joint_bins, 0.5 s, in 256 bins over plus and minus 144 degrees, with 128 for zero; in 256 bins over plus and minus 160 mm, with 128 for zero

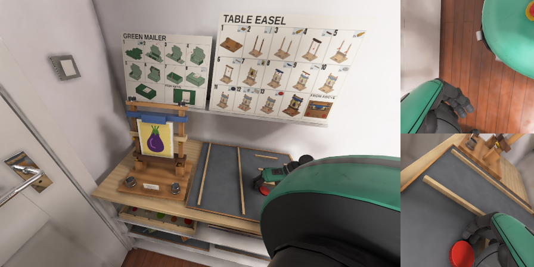R joints -37 31 53 98 85 -80 -77, 210 -533 801, -1 -1 -100, 80 60 -1, 53, tips 15 12 124, 24 81 125, 7 81 125, -10 40 66, -21 40 59. L joints -13 11 2 37 0 -26 -1, 4 360 399, -68 16 -72, -73 -9 67, 25, tips 15 -27 124, 21 -67 126, 4 -66 125, -12 -68 122, -27 -70 109. Torso joints 287. Base. Head -36 31. Camera 109 -52 1359, 65 -50 -57, -58 -81 5

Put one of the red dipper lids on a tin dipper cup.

128 128 128 128 128 128 128 104 128 134 128 128 122 128 129 122 128 128 128 128 128 128 128 128 128 128 128 128 128 128 67 128 128 128 128 128 128 128 128 128 128 128 128 128 128 128 128 128 128 128 128 128
